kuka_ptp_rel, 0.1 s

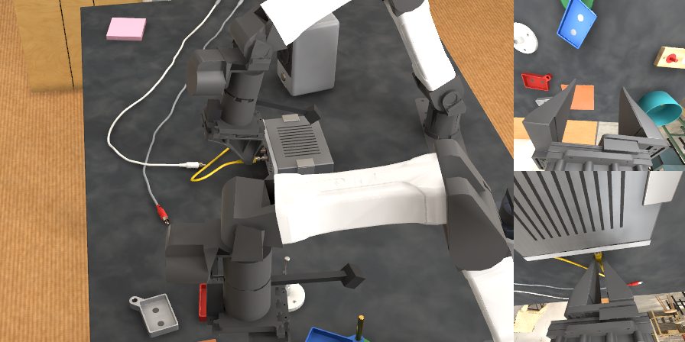R joints 18 26 90 52 92 7, 430 -178 39, 20 3 -98, -19 98 -1, 10. L joints 1 25 75 80 90 2, 399 291 115, 0 0 -100, -2 100 0, 75. Camera 458 974 1023, -3 -75 -66, -100 3 1

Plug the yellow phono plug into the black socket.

R: PTP_REL {A1 0.00, A2 -0.08, A3 0.11, A4 -0.06, A5 -0.05, A6 -0.01}
R: GRIP(0.0)
